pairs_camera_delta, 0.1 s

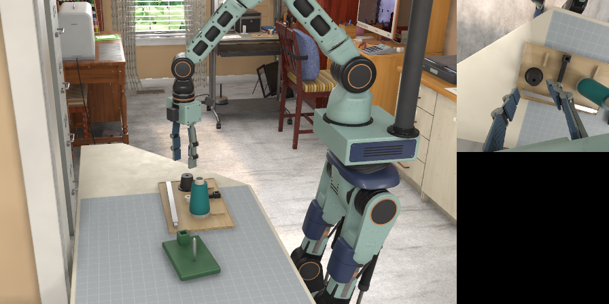R -132 16 1686, -2 92 40, 67 31 -68, 64. Base. Camera 791, 2 -92 -39

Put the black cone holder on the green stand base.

position x=+1 y=+2 z=+0 rotation rx=+0.0 ry=+0.0 rz=+0.1 | base forward=+0 left=+0 turn_left=+0.0
